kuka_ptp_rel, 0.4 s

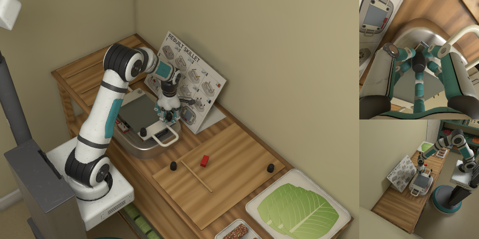R joints -20 34 105 0 41 -143, 552 181 120, 0 0 -100, -96 29 0, 34, tips 0 -25 146, 24 -8 147, 15 20 146, -15 21 146, -24 -8 147. Torso joints 774. Base. Camera -269 -794 1556, 44 49 -75, 77 -64 4

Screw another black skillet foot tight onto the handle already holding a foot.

PTP_REL {A1 0.04, A2 -0.01, A3 0.04, A4 -0.08, A5 0.06, A6 -21.83}
GRIP(23.5)
SET_thumb({thumb_x 0.0, thumb_y 0.1, thumb_z 0.4})
SET_index({index_x -7.1, index_y 2.4, index_z 0.3})
SET_middle({middle_x -4.1, middle_y -3.9, middle_z 1.1})
SET_ring({ring_x 3.3, ring_y -5.5, ring_z 1.1})
SET_little({little_x 1.9, little_y 0.0, little_z 0.4})
